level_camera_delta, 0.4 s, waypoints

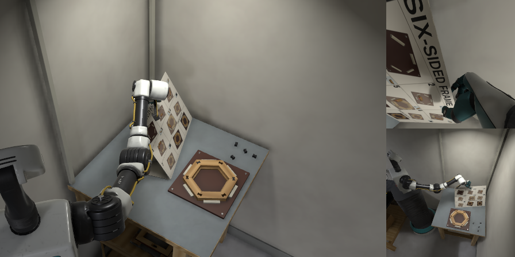R -93 1134 1315, 35 68 64, -94 28 22, 22, tips 15 21 124, 15 74 125, 6 43 74, -10 40 66, -22 39 60. Base. Camera 1390, 5 70 71, 100 -7 0

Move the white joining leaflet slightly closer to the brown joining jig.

R500500500500500500490t500505500i500492500m500500500r500500500l500500500 B500500500
